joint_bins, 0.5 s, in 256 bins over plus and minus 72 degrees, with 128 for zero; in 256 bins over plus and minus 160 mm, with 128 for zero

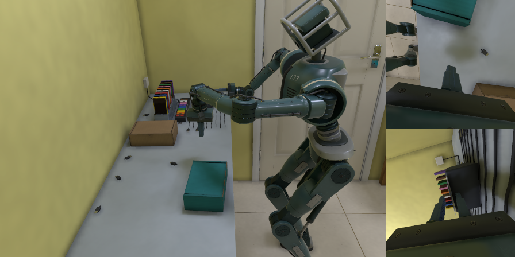R joints 30 85 -79 82 84 48 -84, 479 -566 77, 100 3 -3, -3 1 -100, 26. L joints 97 23 -98 81 97 -85 -37, 522 91 152, 0 -1 -100, 100 -7 0, 0. Torso joints 373. Base. Camera 383 1368 874, 12 -87 -48, -99 -10 -7

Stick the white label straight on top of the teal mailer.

128 128 128 128 128 128 128 36 128 128 128 128 128 128 128 2 128 128 128 128
